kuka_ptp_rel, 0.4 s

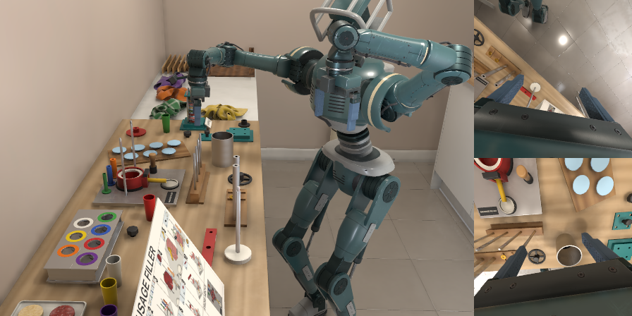R joints 98 54 -86 97 -86 99 68, 481 -279 209, 4 -2 -100, -41 -91 0, 108. L joints -21 129 44 92 -52 103 -152, 401 338 389, 0 0 -100, 0 100 0, 110. Torso joints 407. Base. Camera 1217 1178 826, -48 -76 -43, -85 53 1

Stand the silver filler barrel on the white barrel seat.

R: PTP_REL {A1 -2.40, A2 6.47, A3 0.68, A4 12.99, A5 1.16, A6 -1.35, A7 -3.75}
